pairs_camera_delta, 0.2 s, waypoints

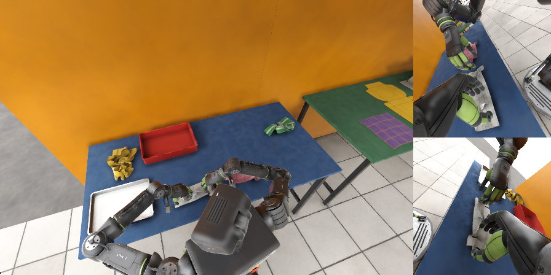R 32 287 1105, 1 67 74, -100 5 -3, 52, tips 15 13 125, 21 81 126, 4 80 125, -13 80 121, -28 83 109. L -127 341 1066, 2 67 75, -88 36 -30, 52, tips 15 -13 124, 21 -81 126, 4 -80 125, -13 -81 121, -28 -83 109. Base. Camera 1909, -2 -67 -74

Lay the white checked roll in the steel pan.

R: position x=+3 y=-14 z=-4 rotation rx=+0.0 ry=+1.3 rz=+1.5 grip=+1 thumb thumb_x=+0 thumb_y=+0 thumb_z=+0 index index_x=+0 index_y=+0 index_z=-1 middle middle_x=+0 middle_y=+0 middle_z=+0 ring ring_x=+0 ring_y=+0 ring_z=+0 little little_x=+0 little_y=+0 little_z=+0 | L: position x=-2 y=-10 z=-7 rotation rx=-0.1 ry=-1.3 rz=-1.5 thumb thumb_x=+0 thumb_y=+0 thumb_z=+0 index index_x=+0 index_y=+1 index_z=+0 middle middle_x=+0 middle_y=+0 middle_z=+0 ring ring_x=+1 ring_y=+0 ring_z=+0 little little_x=+1 little_y=+0 little_z=+0 | base forward=+0 left=+0 turn_left=+0.0
